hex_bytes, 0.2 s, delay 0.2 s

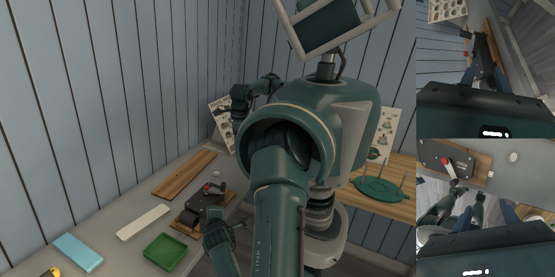R 117 422 819, 1 100 0, 4 0 100, 60. L 22 559 597, -4 44 90, 1 90 -43, 40. Base. Camera 1494, 0 43 90, 100 -1 0

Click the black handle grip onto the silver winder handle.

done
